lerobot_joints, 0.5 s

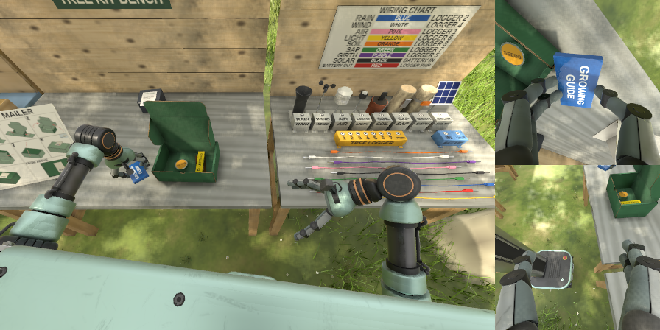R joints -4 15 130 69 -108 32, 337 -101 250, -6 74 -67, 100 8 -1, 126, tips 0 -74 146, 12 74 146, -12 73 147. L joints 4 44 93 39 -87 -41, 472 492 117, 16 8 -98, -73 68 -6, 50, tips 0 34 145, 12 -36 147, -12 -31 146. Torso joints 812. Base. Head 7 56. Camera 123 10 761, 55 7 -83, 12 -99 0
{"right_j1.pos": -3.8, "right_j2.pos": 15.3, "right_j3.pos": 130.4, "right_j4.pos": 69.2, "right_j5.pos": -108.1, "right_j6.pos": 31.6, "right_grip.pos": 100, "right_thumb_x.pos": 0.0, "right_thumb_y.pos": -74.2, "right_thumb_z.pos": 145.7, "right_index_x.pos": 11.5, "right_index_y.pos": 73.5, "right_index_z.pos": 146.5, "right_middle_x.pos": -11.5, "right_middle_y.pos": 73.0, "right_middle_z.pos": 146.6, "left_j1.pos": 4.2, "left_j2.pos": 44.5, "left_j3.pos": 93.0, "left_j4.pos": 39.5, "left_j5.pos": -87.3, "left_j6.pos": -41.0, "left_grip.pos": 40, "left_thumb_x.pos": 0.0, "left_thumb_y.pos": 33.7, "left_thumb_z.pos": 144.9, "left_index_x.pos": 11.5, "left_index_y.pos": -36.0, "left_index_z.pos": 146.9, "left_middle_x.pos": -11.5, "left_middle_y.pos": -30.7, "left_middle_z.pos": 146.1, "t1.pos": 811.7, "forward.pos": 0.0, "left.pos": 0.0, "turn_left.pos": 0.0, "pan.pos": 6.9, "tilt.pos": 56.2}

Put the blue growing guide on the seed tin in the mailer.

{"right_j1.pos": -3.8, "right_j2.pos": 15.3, "right_j3.pos": 130.4, "right_j4.pos": 69.2, "right_j5.pos": -108.0, "right_j6.pos": 31.5, "right_grip.pos": 100, "right_thumb_x.pos": 0.0, "right_thumb_y.pos": -74.2, "right_thumb_z.pos": 145.4, "right_index_x.pos": 11.5, "right_index_y.pos": 73.9, "right_index_z.pos": 146.3, "right_middle_x.pos": -11.5, "right_middle_y.pos": 72.9, "right_middle_z.pos": 146.6, "left_j1.pos": 9.2, "left_j2.pos": 32.5, "left_j3.pos": 99.1, "left_j4.pos": 31.7, "left_j5.pos": -93.9, "left_j6.pos": -64.6, "left_grip.pos": 28, "left_thumb_x.pos": 0.0, "left_thumb_y.pos": 20.2, "left_thumb_z.pos": 141.9, "left_index_x.pos": 11.5, "left_index_y.pos": -21.0, "left_index_z.pos": 144.4, "left_middle_x.pos": -11.5, "left_middle_y.pos": -25.6, "left_middle_z.pos": 145.1, "t1.pos": 811.7, "forward.pos": 0.1, "left.pos": 0.1, "turn_left.pos": 0.0, "pan.pos": 6.8, "tilt.pos": 56.2}
